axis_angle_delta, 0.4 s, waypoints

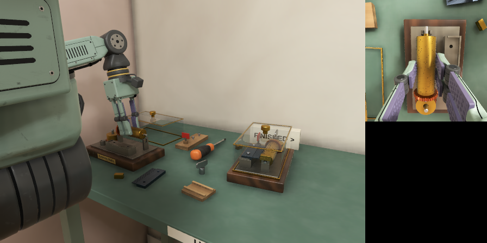R 672 228 908, -3 -21 -98, -99 14 0, 29. Base. Camera 80 -282 1143, 84 47 -28, 48 -88 -3

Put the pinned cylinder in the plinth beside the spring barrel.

position: -0.1 -0.1 -1.3; rotation: -0.05 0.02 1.00 0.5; gripper: 0.0
base: 0.0 0.0 0.0
